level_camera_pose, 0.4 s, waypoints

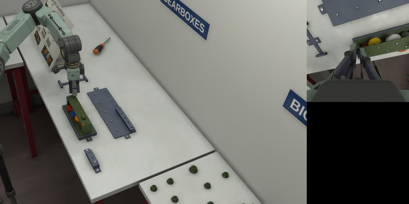R -262 1023 1202, 0 100 0, 24 0 -97, 8. Base. Camera 1921, 6 66 75, 100 -9 0
R434756550500600500524500403008 B500500500

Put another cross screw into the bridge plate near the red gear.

R434757550500600500524500403007
